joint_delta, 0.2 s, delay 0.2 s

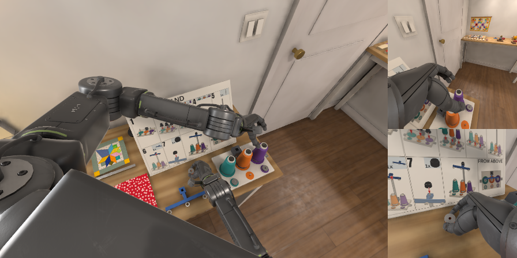R joints 1 1 -48 81 -1 -31 54, 364 144 23, -9 58 -81, 99 15 0, 11, tips 13 23 105, 13 56 105, 5 37 55, -8 34 50, -18 33 45. L joints 63 34 -89 117 21 -54 112, 470 -49 263, 0 -63 -78, -100 0 0, 55, tips 12 -5 105, 20 -73 105, 6 -73 105, -8 -34 56, -18 -33 50. Torso joints 882. Base. Head 23 56. Camera 119 29 740, 51 22 -83, 39 -92 0

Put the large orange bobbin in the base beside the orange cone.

R355547577727415426550489t501504499i500495499m500500501r499501500l500500500 L500500500501499499500499t500500500i500500500m500500500r500500500l500500499 B500500500
